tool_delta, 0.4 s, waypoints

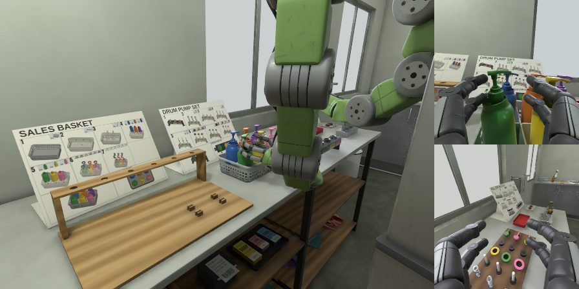R 426 162 1231, 28 25 93, 96 0 -29, 68, tips 18 -42 146, 18 42 146, -18 42 147, -18 -42 147. L 129 281 881, -68 -26 69, 72 -4 69, 65, tips 18 41 147, 18 -40 147, -18 -43 145, -18 40 146. Base. Camera 1276, 0 31 95, 100 0 0

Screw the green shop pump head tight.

R500500500500500500501t500500500i500500500m500500500r500500500 L506501487500500500501t500500500i500500500m500501501r500501500 B500500500
